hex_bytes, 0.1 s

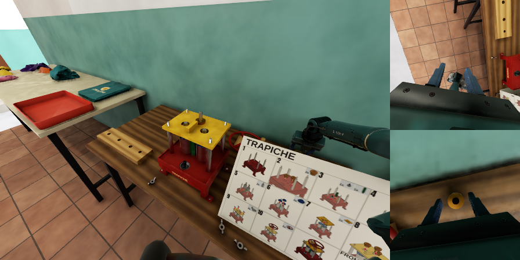R 530 513 523, 19 94 28, 84 -1 -54, 62. L -402 198 131, -14 96 23, 84 -1 54, 46. Base. Head -13 36. Camera 550, 0 59 81, 100 0 0

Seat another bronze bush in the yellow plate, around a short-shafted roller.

7F77FB81C8008008006F580080080080080080093E800800800800800
